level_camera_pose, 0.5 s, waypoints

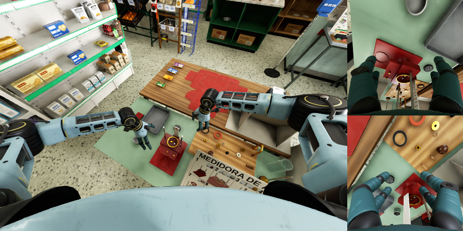R 149 605 339, -5 100 -1, 25 0 -97, 61, tips 18 -39 131, 19 39 131, -19 39 131, -19 -39 131. L -145 640 269, 26 97 -1, 4 0 100, 112, tips 19 66 131, 19 -66 131, -19 -66 131, -19 66 131. Base. Camera 800, 0 84 55, 100 0 0
R537651335495600499525500403061t500500500i500500500m500500500r500500500 L464660317526597499504500600112t500500500i500500500m500500500r500500500 B500500500

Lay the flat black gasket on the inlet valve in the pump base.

R556677342499600499575500434061r500499500
